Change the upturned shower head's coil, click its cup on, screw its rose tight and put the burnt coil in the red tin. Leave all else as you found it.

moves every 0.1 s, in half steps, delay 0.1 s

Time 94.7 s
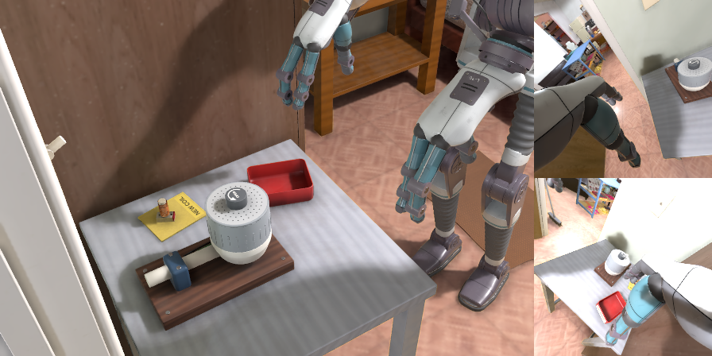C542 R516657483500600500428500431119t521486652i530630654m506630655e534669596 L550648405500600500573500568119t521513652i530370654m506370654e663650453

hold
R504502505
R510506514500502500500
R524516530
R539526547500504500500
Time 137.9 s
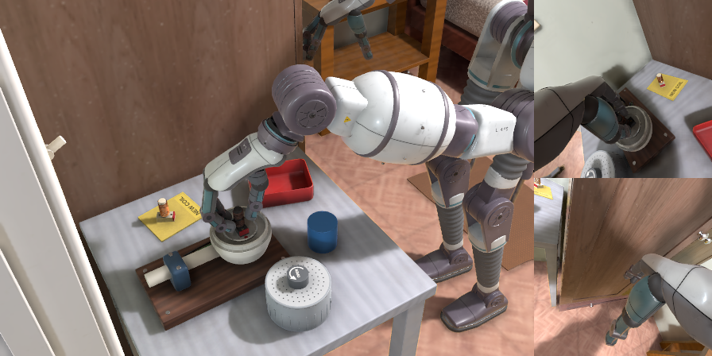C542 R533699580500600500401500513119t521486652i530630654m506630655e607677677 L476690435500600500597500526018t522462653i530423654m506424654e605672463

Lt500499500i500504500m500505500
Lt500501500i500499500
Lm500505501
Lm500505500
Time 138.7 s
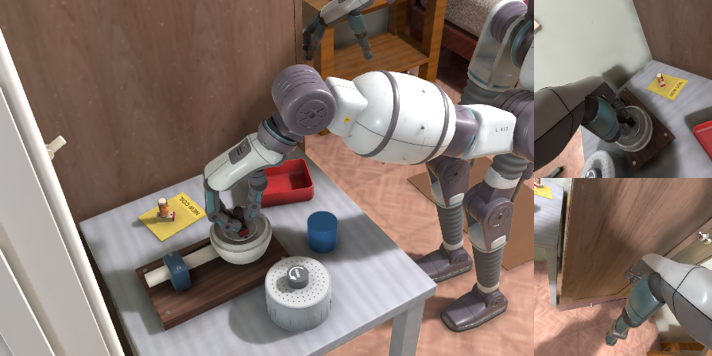C542 R533699580500600500401500513119t521486652i530630654m506630655e607677677 L476690435500600500597500526009t522459653i530426654m505432654e605672463

L500498500t501489497i500506498m501503498
L500492500t501488497i500508498m501503499
L500486500m501504499
L499480502t501486496i499509497m500504498
L499474502t501484495i499511496m500506497
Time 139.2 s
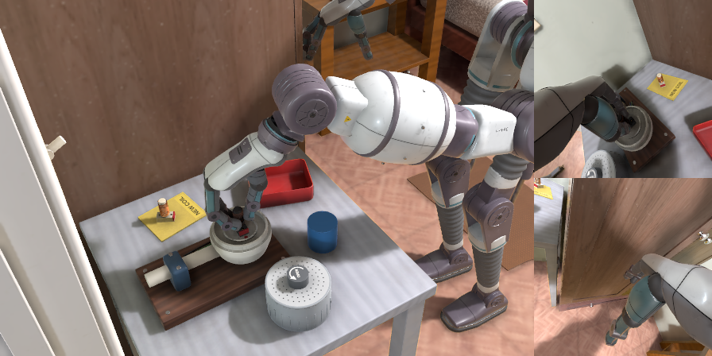C542 R533699580500600500401500513119t521486652i530630654m506630655e607677677 L476688435500600500597500526008t522458653i530426655m506432655e605672463

L499466502t502482494i499512496
L500462500
L501468498t502488496i500508497m500503498
L501472498
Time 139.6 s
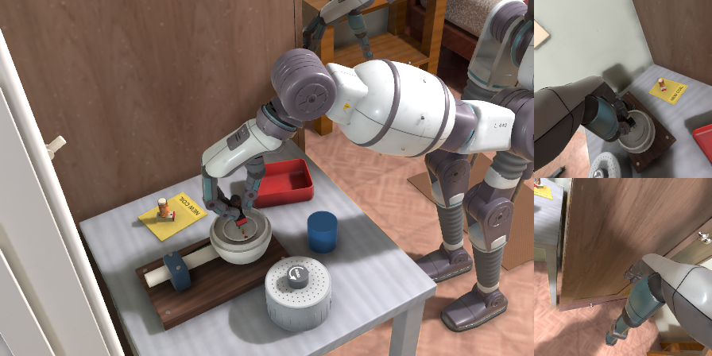C542 R533699580500600500401500513119t521486652i530630654m506630655e607677678 L476681435500600500597500526007t521457653i530426654m506433654e603670462

L500484500
Lm501503499
hold
L500498500
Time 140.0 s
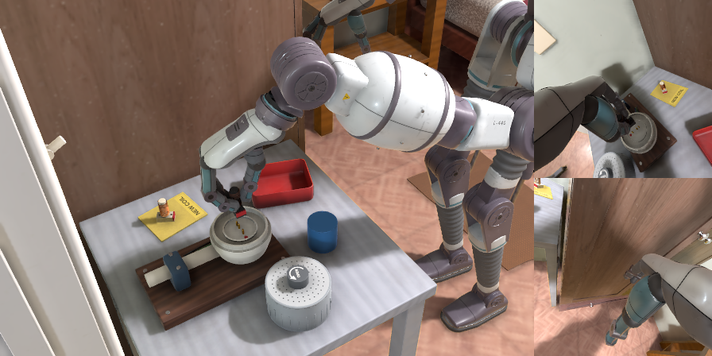C542 R533699580500600500401500513119t521486652i530630654m506630655e607677678 L476678435500600500597500526008t522457653i530426654m506433654e602669461

hold
hold
L503502509
L509502523
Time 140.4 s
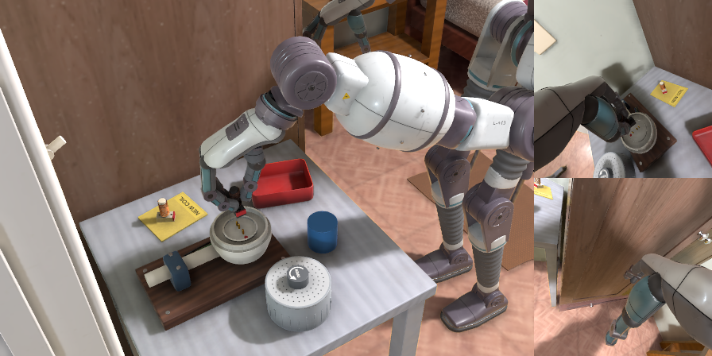C542 R533699580500600500401500513119t521486652i530630654m506630655e607677677 L476678435500600500597500526008t522457653i530426654m506433654e602670461

L519504544
L526504562
L531506577
L535506585t502487496i499509497
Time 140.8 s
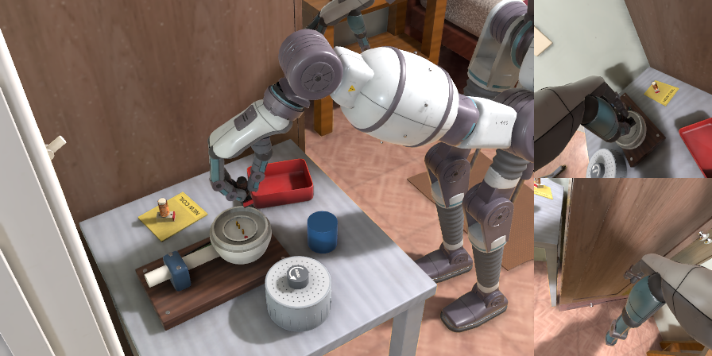C542 R533699580500600500401500513119t521486652i530630654m506630655e607677677 L480679446500600500597500526008t522457653i530426654m506433654e607675467

L537508589t502486496i499511497m500504498
L536508588t502484495i499512496m500505498
L536512588t502483495
L535518582
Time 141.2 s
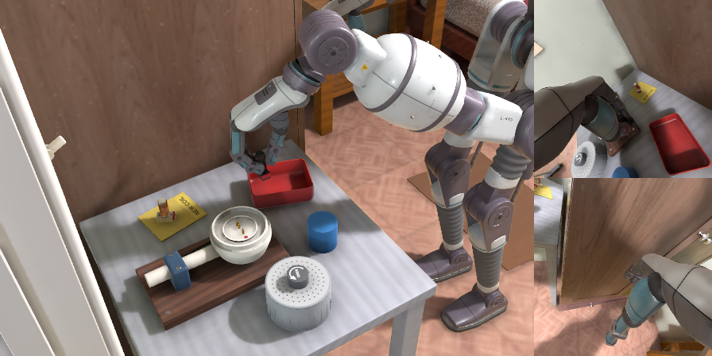C542 R533699580500600500401500513119t521486652i530630654m506630655e607677677 L488680465499600500597501526007t522457653i530426654m506433654e614681475

L530532572e537516510
L522546557e541510496
L516560534e538512504
L510562518t502486495i500511496m500503498
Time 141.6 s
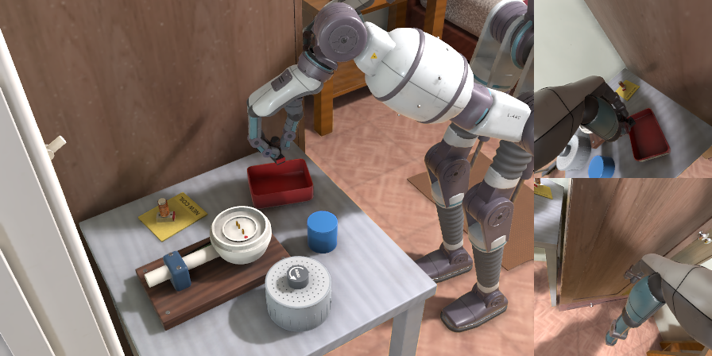C542 R533699580500600500401500513119t521486652i530630654m506630655e607677677 L494688480500600500597500526007t522457653i530426654m506433654e622685478

L503550509t502488496i500510497m500503499
L501528503t502489497i500509497m500502499
L500514500i499509497
hold
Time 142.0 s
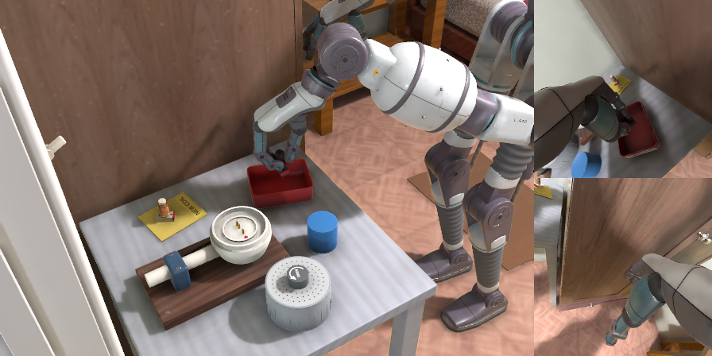C542 R533699580500600500401500513119t521486652i530630654m506630655e607677677 L495698481500600500597500526008t522458653i530426654m505433654e626686479

hold
hold
L498508499
L496520499
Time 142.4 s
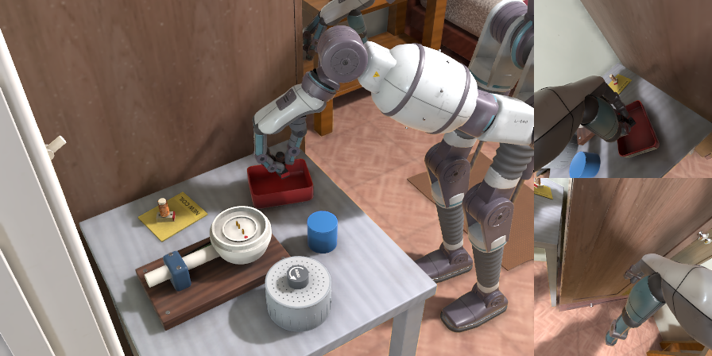C542 R533699580500600500401500513119t521486652i530630654m506630655e607677677 L495699481500600500597500526008t522458653i530426654m505433654e626686479

L493534500
L491542499
L492540497
L496530499
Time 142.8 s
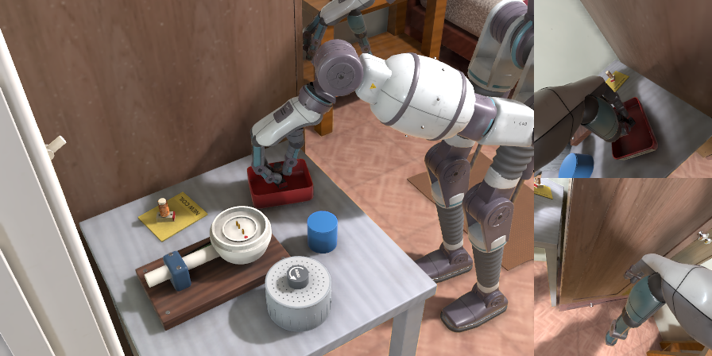C542 R533699580500600500401500513119t521486652i530630654m506630655e607677677 L493707481500600501597500526008t522458653i530426654m505433654e627687481

L499520502
L499512502
L500506500
Lt502486496i500510497
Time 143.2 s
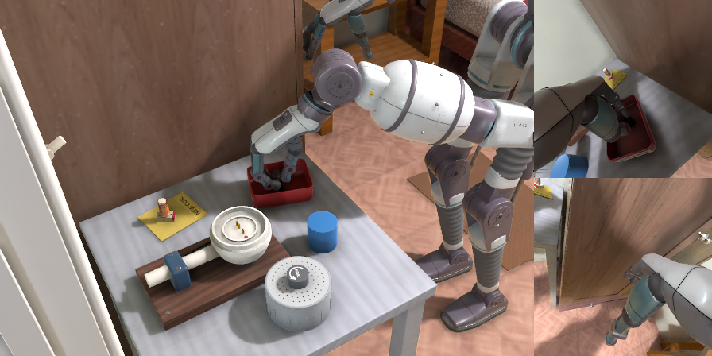C542 R533699580500600500401500513119t521486652i530630654m506630655e607677677 L493709481500600500597500526008t522458653i530426654m505433654e628687481

Lt503484495i500511496m501503499
Lt503482495i499513496
Lt502487496i499509497
L500502500t500496499i500503499m500501500
L500500500t500501500i501500500m499500500
Li500499500m499499500
Lt500501500
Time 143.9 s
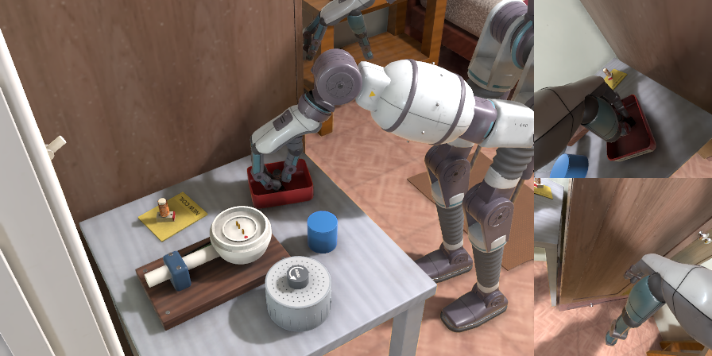C542 R533699580500600500401500513119t521486652i530630654m506630655e607677678 L493709481500600500597500526009t522459653i531425654m505433654e628687481

Lt500501500i500499500m500498500
Lt500503500i500497500m500496500
Lt500507500i500492500m500489500
L500496500t500509500i500489500m501483500
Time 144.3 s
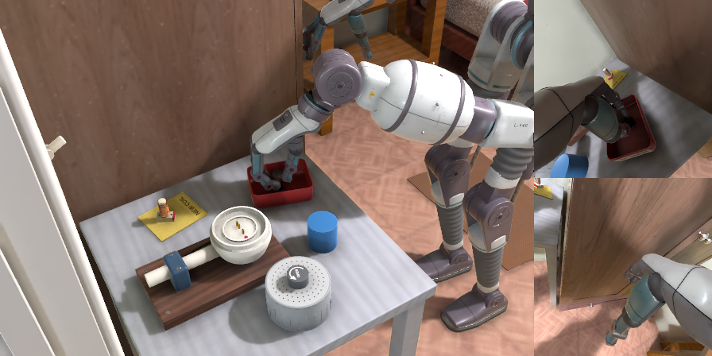C542 R533699580500600500401500513119t521486652i530630654m506630655e607677677 L493709481500600500597500526014t521461653i530423654m505430654e628687481

L500484500t500508500
L500470500t500504500i500497500
L498446499
L497424498i499502500
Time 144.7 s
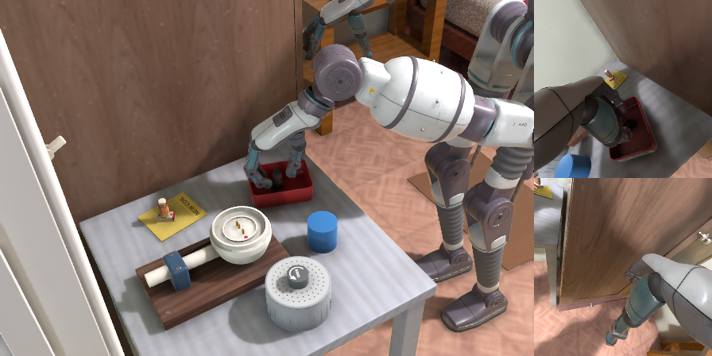C542 R533699580500600500401500513119t521486652i530630654m506630655e607677677 L493704481500600500597500526035t521469653i530413655m506414654e626686480

L480414494
L457422489
L428450479498502499500
L406478472e414462482
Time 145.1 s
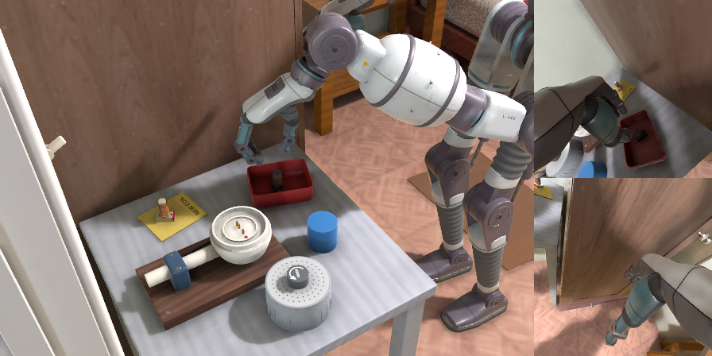C542 R533698580500600500401500513119t521486652i530630654m506630655e607677677 L487687479500600500597500525035t521470653i529415654m506414654e612681477

L398494469500502500500e419450459
L397498468e423446461
L398498467501502503500e423448483
L397500471e424442481
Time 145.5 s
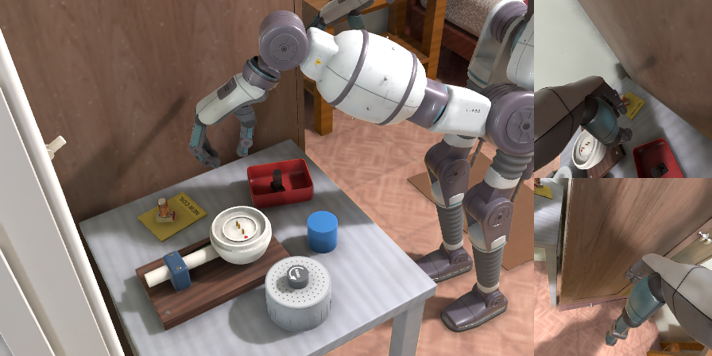C542 R533698580500600500401500513119t521486652i530630654m506630655e607677677 L464686472501600500597499524035t521470653i529415655m506414654e593670471

L397500471501502503500e424434474
L401504469e426436485
L417526474e442444486
L438542481e462460489
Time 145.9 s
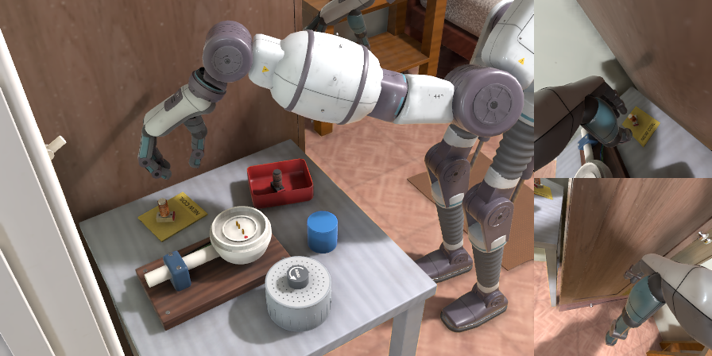C542 R533699580500600500401500513119t521486652i530630654m506630655e607677677 L443687466501600500597499523034t521470653i529415655m506414654e577655467

L467544488e485484497
L491536496e501504503
L501518498e506508502
hold
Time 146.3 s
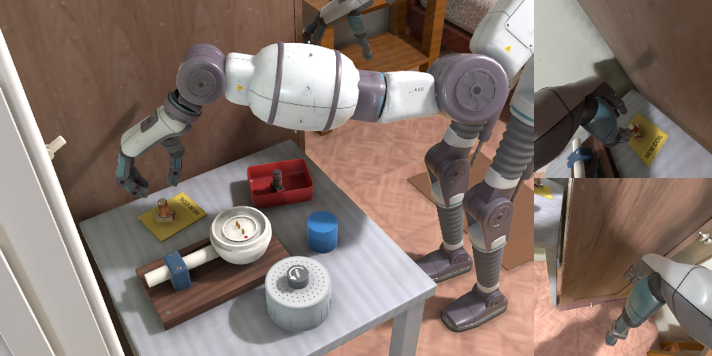C542 R533699580500600500401500513119t521486652i530630654m506630655e607677677 L436695464501600500597499523034t521470653i529415655m506414654e575654467

L500500500
L500504500500502500500
hold
L500500500
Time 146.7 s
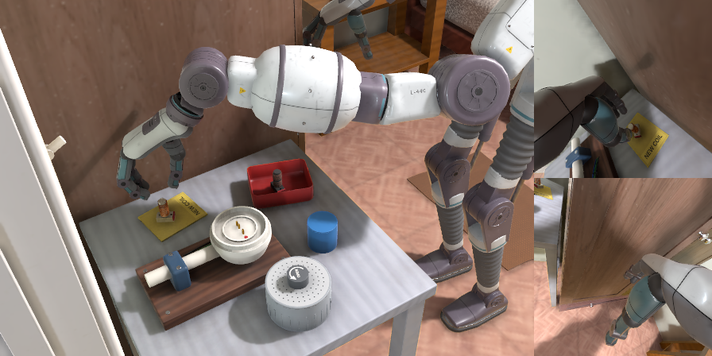C542 R533699580500600500401500513119t521486652i530630654m506630655e607677677 L436695464500600500598500522034t521470653i529415655m506414654e575654467

L500502500t500498500i500501500m500501500
L500514500t500496500i500503500m500504500
L501528498t501493499i500504499m500501500
L501542498t500499500i500501500
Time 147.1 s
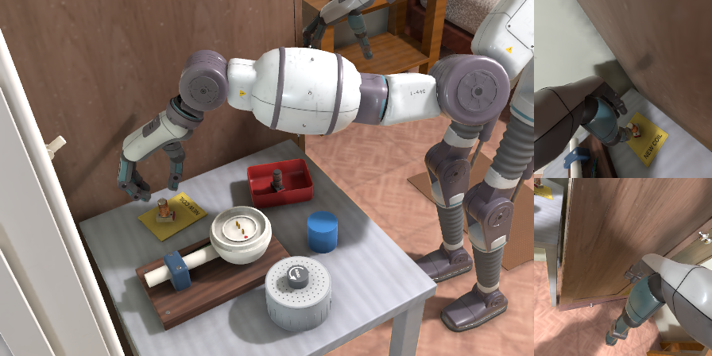C542 R533699580500600500401500513119t521486652i530630654m506630655e607677677 L436698464500600500598500522028t522466653i529418654m506417654e576654467

L501548498t499500500i500501500m500502500
L500542500t500494498i500504499
L500532500t499500500i501500500m500500501
L499516502t500499500i501500500m500499500
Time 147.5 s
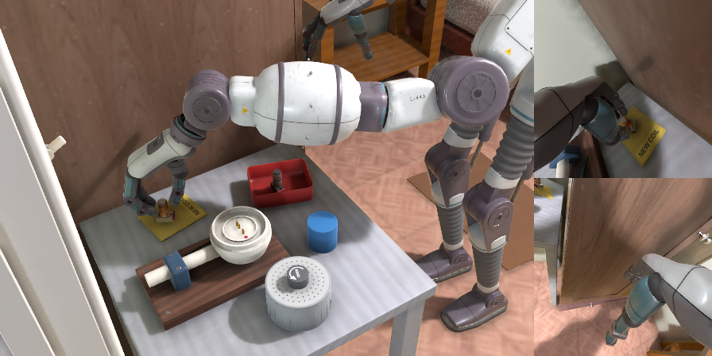C542 R533699580500600500401500513119t521486652i530630654m506630655e607677677 L436707463500600500598500522023t522462652i530420654m506418654e576656469

Lt501495499i500503499m500502499
Lt500502501i500499501m500501500
Lt500499500i499500500m500501500
Lt500505501i500497501
Lt500499500i500501500m500502500
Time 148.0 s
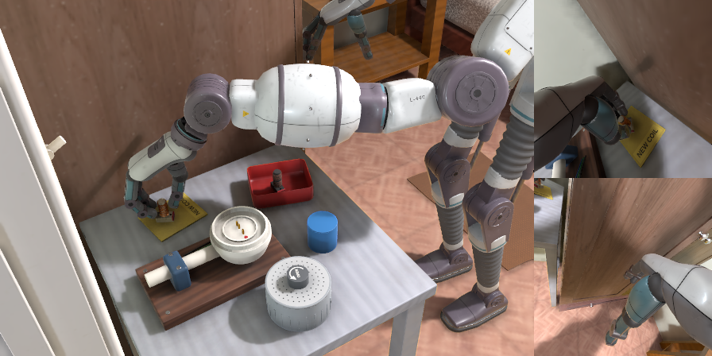C542 R533699580500600500401500513119t521486652i530630654m506630655e607677677 L436708464500600500598500522025t521464653i530419654m506418654e576656469

Lt500497500i500503500m500504500
Li500504500m500504500
Lt500497500i500504500m500504500
Lt500497500i500504500m500504500
Li500504500m500504500
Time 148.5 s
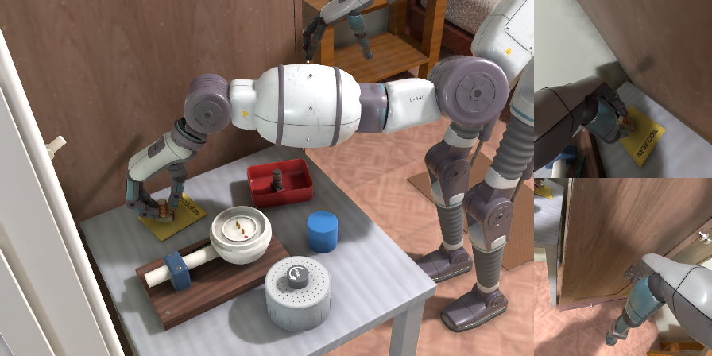C542 R533699580500600500401500513119t521486652i530630654m506630655e607677677 L436708464500600500598500522016t522460653i530423654m506423654e576656469

Lt500502500i500499500m500504500
Li500499500m500504500
Lm500504500
Lm500505500
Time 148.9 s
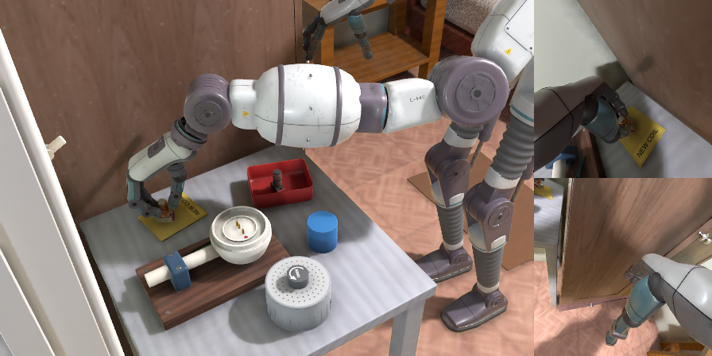C542 R533699580500600500401500513119t521486652i530630654m506630655e607677677 L436708464500600500598500522015t521461653i530423655m506428654e576656469

Lm500505500
Lm500505500
Lt500499500i500501500m499500500
Lt500493499i500505499m500500499
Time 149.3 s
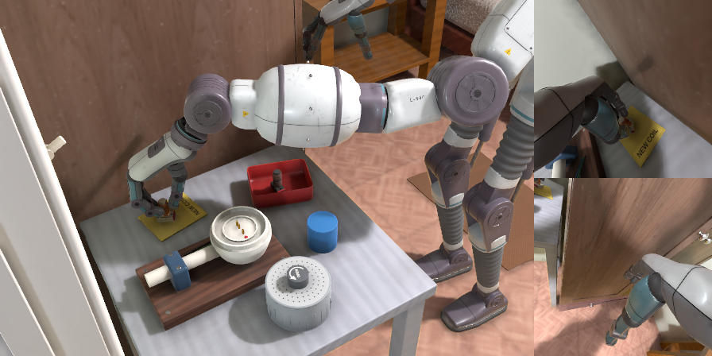C542 R533699580500600500401500513119t521486652i530630654m506630655e607677677 L436708463500600500598500522013t522462653i530423655m506433655e576656469

Lm500500499
Lt500494499i500504499m500502499
L500496500t501493498i500505498m500503499
L500484500t501492498i500506498
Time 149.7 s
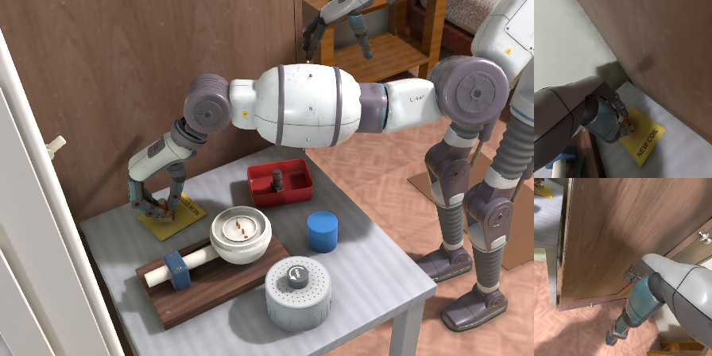C542 R533699580500600500401500513119t521486652i530630654m506630655e607677677 L436708464500600500598500522010t521459653i530425654m506433654e576656469

L500464500500506500500t501491498i500507498
L500438500500518500500m500503499
L501422498500528500500t501490497i499508498
L506414494500534500500t501489497i499509498
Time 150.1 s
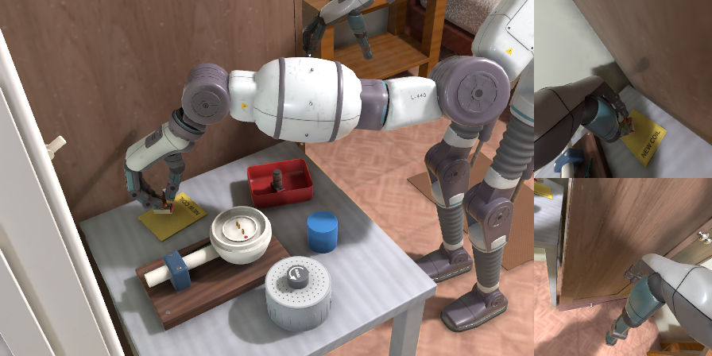C542 R533699580500600500401500513119t521486652i530630654m506630655e607677677 L436697464500600500599500513008t521458653i530426654m506434654e576653465

L515420488501540498500t502487496i499510497m501503499
L535434472501544498500m501504498
L555458460501546498500t502486496i500512496
L569480449503544499500
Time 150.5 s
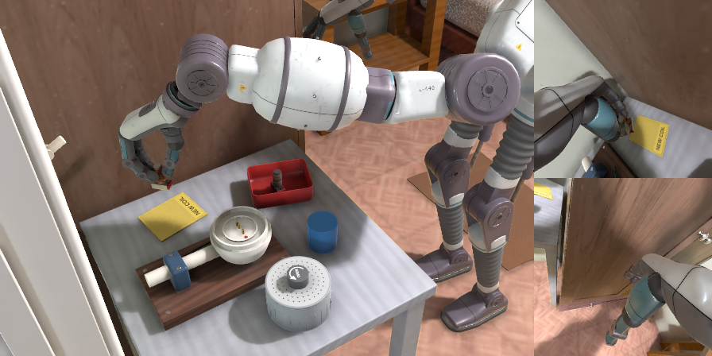C542 R533699580500600500401500513119t521486652i530630654m506630655e607677678 L442682460500600499599500483007t522458653i529426655m506434654e579648454

L572494444503542499500
L573500443503540499500
L574502446502540497500
L574502446502540497500
